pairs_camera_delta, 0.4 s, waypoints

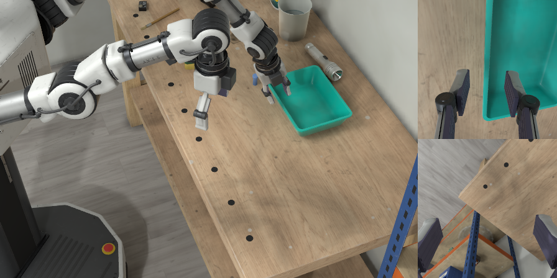R 8 -60 1482, 1 66 75, 40 -69 60, 96. L 195 -126 1949, 28 55 78, 89 -46 1, 40. Camera 2363, -2 -66 -75

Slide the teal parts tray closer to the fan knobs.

R: position x=+0 y=+0 z=+0 | L: position x=+17 y=+31 z=+43 rotation rx=+0.0 ry=+0.0 rz=+0.0
